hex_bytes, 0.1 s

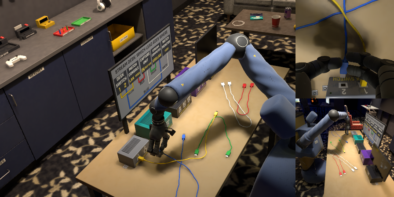R -91 1165 1205, -7 99 -8, -53 -10 -84, 7, tips 0 -17 159, 15 11 160, -15 15 160. Base. Camera 2022, -7 57 82, 99 13 0

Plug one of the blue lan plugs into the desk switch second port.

78B7F284680A8107DDFFF800800800800800800800800800800800800
